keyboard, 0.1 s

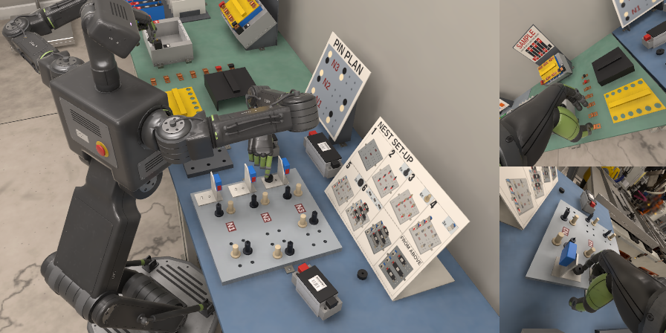R 48 1132 1198, 1 100 -1, 3 -1 -100, 42, tips 15 7 124, 15 86 125, 7 43 74, -10 40 64, -22 40 57. L -385 953 1669, 1 100 -1, -86 1 -50, 34, tips 15 -23 124, 24 -72 125, 6 -71 125, -10 -40 66, -21 -39 59. Base. Camera 1174, 0 69 73, 100 0 0

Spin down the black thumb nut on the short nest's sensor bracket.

R> a2 w6 e3 l1 x1
